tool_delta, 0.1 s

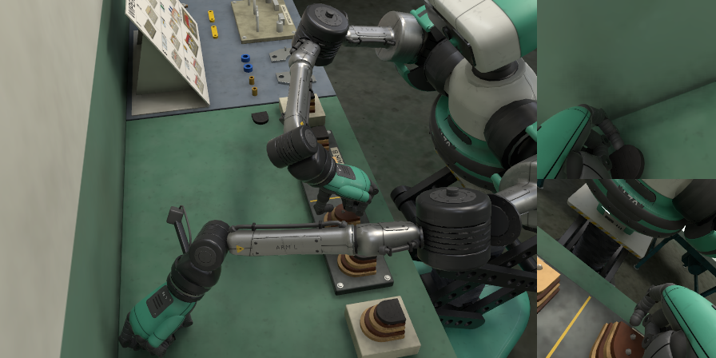R 133 718 627, 2 100 0, 98 -2 21, 27, tips 16 18 107, 17 75 108, 6 45 64, -10 41 58, -22 41 52. L -185 761 392, 0 100 -1, 87 0 49, 20, tips 16 -22 107, 17 -71 107, 6 -43 65, -10 -41 58, -21 -40 53. Camera 1624, -1 71 70, 100 1 0

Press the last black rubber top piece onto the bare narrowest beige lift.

R537491486501501481504t499496502i499504502m500499504r500500503l500499502 L502517472500500494485t500497499i500503498m500499499r500500500l500499499
